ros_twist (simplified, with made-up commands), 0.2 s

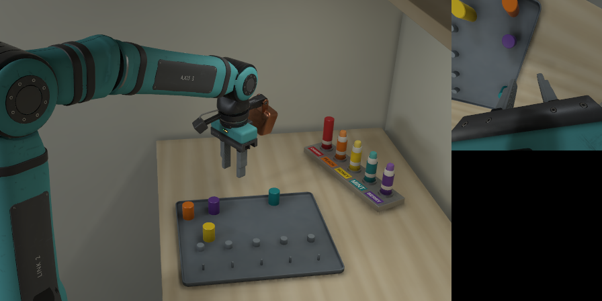R 363 475 86, 1 0 -100, -73 68 0, 42. Camera 486 -692 823, -10 86 -51, 99 12 0

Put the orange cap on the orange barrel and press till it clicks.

twist: {linear: {x: -0.159, y: -0.166, z: -0.042}, angular: {x: 0.00, y: 0.03, z: 0.08}}
gripper: {position: 0.042}
